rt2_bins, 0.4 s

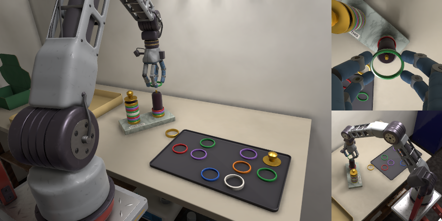R 865 158 187, -1 0 -100, 99 10 -1, 43, tips 19 -29 146, 18 30 146, -18 31 147, -18 -30 146. Base. Camera 60 -411 524, 75 49 -44, 52 -85 -7

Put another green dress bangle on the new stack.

0 127 129 96 128 128 130 198 128 128 128 128 128 128 128 128 128 128 128 128 128 128 128
